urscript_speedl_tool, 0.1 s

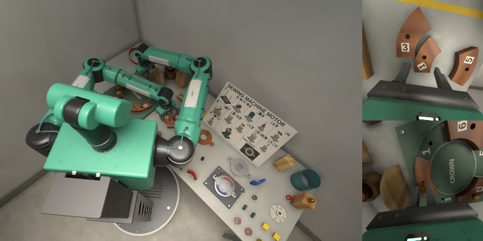R -182 915 804, 0 100 0, -73 0 -68, 16. L -49 968 552, 0 100 0, -71 1 -70, 64. Base. Camera 1015, 4 88 47, 100 -4 0

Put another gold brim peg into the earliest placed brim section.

speedl(in_tool([0.001, 0.000, 0.000, 0.04, -0.07, 0.00]), a=5) # right
rq_move(255) # right
speedl(in_tool([0.005, -0.005, 0.019, 0.00, 0.00, 0.00]), a=5) # left
rq_move(107) # left
set_base([0.000, 0.000, 0.00])
